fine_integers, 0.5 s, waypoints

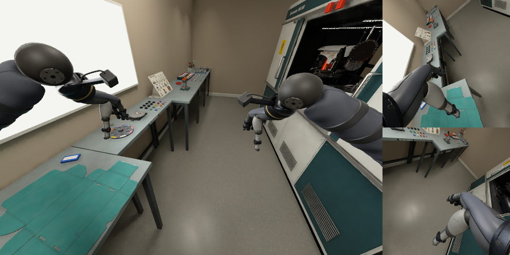R 521 -193 1159, 0 0 -100, 100 0 0, 96, tips 15 -12 123, 21 106 124, 4 106 125, -13 107 122, -28 104 102. L 495 274 1208, 0 0 -100, -100 0 0, 96, tips 15 12 123, 21 -106 124, 4 -106 125, -13 -107 122, -28 -104 102. Base. Head 3 32. Camera 139 5 1433, 84 4 -54, 5 -100 0
52105,-19316,115867,22226,22196,4,9600,1493,-1203,12306,2112,10564,12424,394,10632,12533,-1255,10667,12163,-2816,10435,10223,49514,27399,120786,22220,-22208,9,9600,1509,1202,12308,2108,-10566,12424,401,-10619,12530,-1251,-10691,12154,-2811,-10437,10222,0,0,0,496,5670

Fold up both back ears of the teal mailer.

52149,-19323,115845,22231,22201,-4,9600,1492,-1200,12307,2112,10562,12425,393,10631,12533,-1256,10666,12164,-2816,10434,10224,49563,27386,120769,22215,-22206,-1,9600,1509,1202,12308,2108,-10566,12423,401,-10619,12530,-1251,-10691,12153,-2811,-10437,10222,14282,21,33,496,5670
